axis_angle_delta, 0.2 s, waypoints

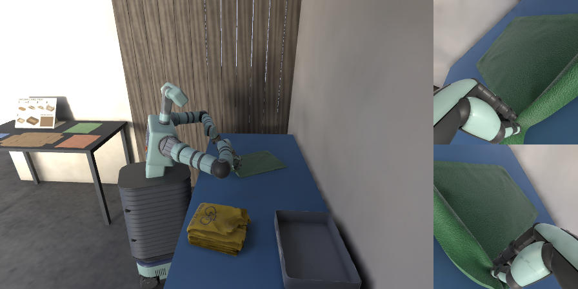R 473 -174 59, -5 0 -100, 98 21 -5, 0, tips 13 29 104, 18 39 104, 3 39 106. L 460 35 60, -5 -1 -100, -100 0 5, 0, tips 13 -28 105, 18 -40 105, 3 -42 105. Base. Camera 3 -1439 848, 24 87 -42, 96 -28 -2

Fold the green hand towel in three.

right position: 0.5 0.0 0.9; rotation: -0.26 0.96 0.07 0.3; thumb: 0.5 3.4 -1.8; index: -0.4 -2.3 -1.4; middle: 0.2 -1.3 -0.8
left position: 0.5 0.1 0.8; rotation: 0.09 1.00 0.01 1.1; thumb: 0.5 -3.8 -2.2; index: -0.3 2.2 -1.3; middle: 0.2 1.2 -0.7
base: 0.0 0.0 0.0
